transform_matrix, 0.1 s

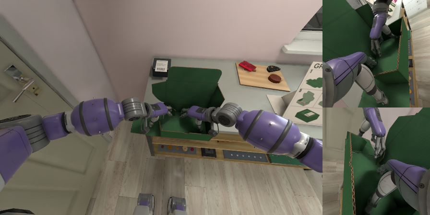R 428 -117 814, 3 3 -100, 62 79 4, 96, tips 15 -16 120, 24 105 124, 6 106 125, -10 41 66. L 423 39 834, 11 -1 -99, -62 78 -8, 96, tips 15 12 123, 24 -105 124, 7 -106 125, -10 -40 66. Base. Head 5 55. Camera 116 7 1383, 57 5 -82, 9 -100 0
right matrix: -0.787 0.616 0.034 0.428 0.617 0.786 0.029 -0.117 -0.008 0.044 -0.999 0.814; gripper: 0.096; thumb: 0.015 -0.016 0.120; index: 0.024 0.105 0.124; middle: 0.006 0.106 0.125; ring: -0.010 0.041 0.066
left matrix: -0.773 -0.624 0.113 0.423 -0.629 0.777 -0.012 0.039 -0.081 -0.081 -0.993 0.834; gripper: 0.096; thumb: 0.015 0.012 0.123; index: 0.024 -0.105 0.124; middle: 0.007 -0.106 0.125; ring: -0.010 -0.040 0.066
base: 0.000 0.000 0.000
head: 0.094 0.966

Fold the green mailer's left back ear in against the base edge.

right matrix: -0.786 0.618 0.000 0.423 0.618 0.786 0.001 -0.121 0.001 0.001 -1.000 0.805; gripper: 0.093; index: 0.023 0.106 0.124; middle: 0.006 0.094 0.127
left matrix: -0.724 -0.671 0.159 0.430 -0.678 0.735 0.014 0.029 -0.127 -0.098 -0.987 0.833; index: 0.024 -0.105 0.125; middle: 0.007 -0.107 0.125
head: 0.091 0.965
